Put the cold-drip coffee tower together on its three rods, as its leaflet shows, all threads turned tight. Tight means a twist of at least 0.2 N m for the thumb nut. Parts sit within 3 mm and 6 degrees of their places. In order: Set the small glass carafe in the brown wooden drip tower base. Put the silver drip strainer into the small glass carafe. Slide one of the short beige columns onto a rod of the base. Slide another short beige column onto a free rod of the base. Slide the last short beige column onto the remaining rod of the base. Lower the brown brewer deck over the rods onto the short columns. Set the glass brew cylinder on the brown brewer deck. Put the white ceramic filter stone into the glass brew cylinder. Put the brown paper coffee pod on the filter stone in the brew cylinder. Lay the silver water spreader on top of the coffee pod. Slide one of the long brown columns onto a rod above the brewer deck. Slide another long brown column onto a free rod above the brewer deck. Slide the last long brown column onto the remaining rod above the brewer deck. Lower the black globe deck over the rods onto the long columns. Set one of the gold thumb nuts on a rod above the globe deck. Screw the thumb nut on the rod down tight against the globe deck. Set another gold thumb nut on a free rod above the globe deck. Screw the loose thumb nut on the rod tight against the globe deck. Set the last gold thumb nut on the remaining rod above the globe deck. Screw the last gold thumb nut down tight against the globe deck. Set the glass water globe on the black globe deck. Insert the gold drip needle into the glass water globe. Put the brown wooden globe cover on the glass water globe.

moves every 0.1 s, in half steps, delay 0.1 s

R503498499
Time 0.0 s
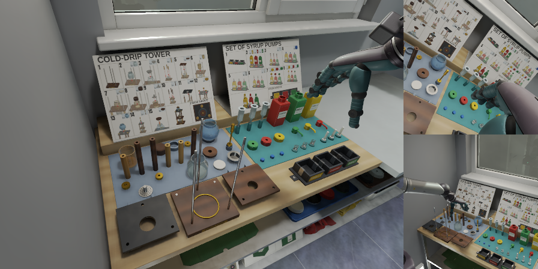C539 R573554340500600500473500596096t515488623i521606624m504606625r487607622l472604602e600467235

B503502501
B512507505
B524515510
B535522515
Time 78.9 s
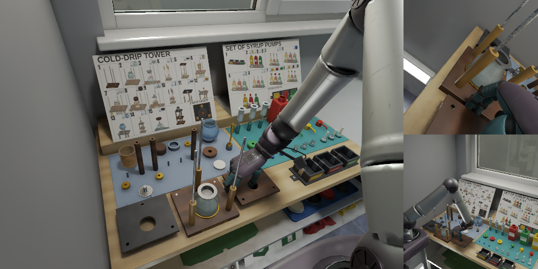C539 R542638350497600499409497460054t515512624i524581626m506581626r490540566l479539560e570506332

Ri500495500
Rt501513499i499495499m500494499r500500499l500501499
Rt502526496i499491498m500488498r500500497l500500498
Rt503535492i498485497m500485497l501500497
Rr500500497l501501497
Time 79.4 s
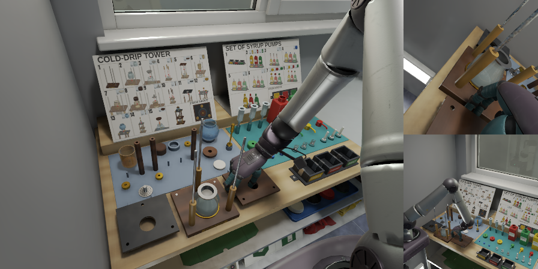C539 R542638350497600499409497460050t515514624i524579625m506579625r490540565l479539559e570506332

Rt503534492i499482497m499483496r500500497l501501497
Rr500500497
Rr500500497l500500498
hold
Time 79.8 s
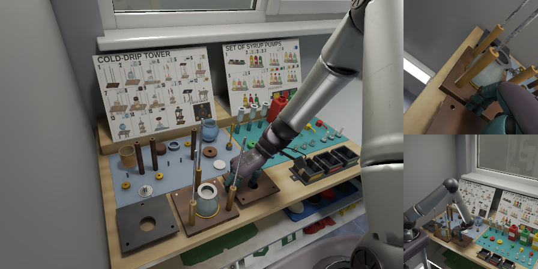C539 R542638350497600499409497460049t515514624i524579625m506579625r491540561l479540555e570506332

Rr499501497l500500498
Rl501498500
hold
hold
hold
Rl501500501
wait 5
R499476497
R499452497
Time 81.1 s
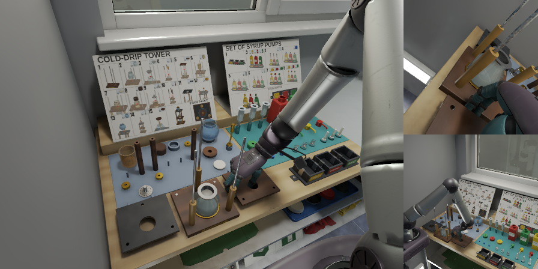C539 R542638350497600499409497460049t515514624i524578625m506578625r490541558l479538554e570506332

R499416497
R501392498e478426440
R501374498
R501368498
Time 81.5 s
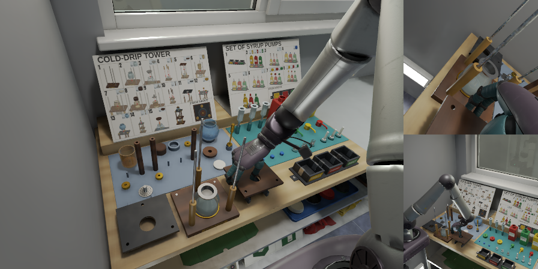C539 R542625350497600499408497460049t515514624i524578625m506578625r490541558l479538554e569497325

R501366498
R501364498
R501364498
R501366498
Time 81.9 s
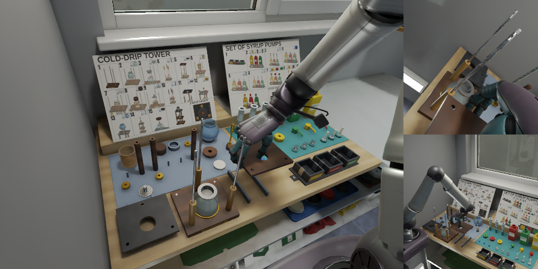C539 R541602350497600499409497460049t515514624i524578625m506578625r490541558l479538554e565483310

R499366497
R494368495
R477372487
R456382476
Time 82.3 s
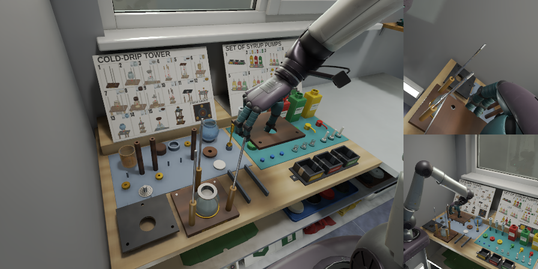C539 R541581350497600499408497460049t515514624i524578625m506578625r490541558l479538554e563474295

R429404463
R407426453
R391454445
R386474442
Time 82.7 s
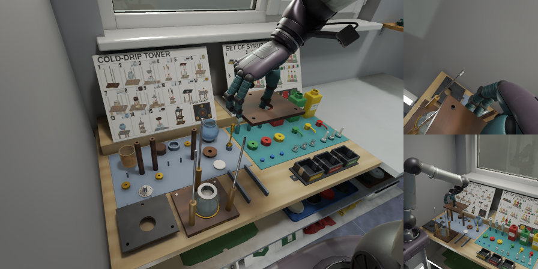C539 R530560345497600499408497460049t515514624i524578625m506578625r490541558l479538554e559470282

R387498443
R398518449
R422538460
R449550473
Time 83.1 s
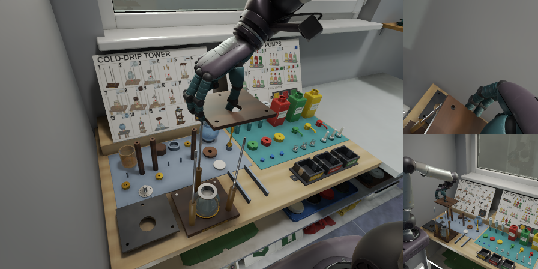C539 R510558335498600499409497460049t515514624i524578625m506578625r490541558l479538554e556468275

R474550485
R492540494502500501500
R500522496
R503508499
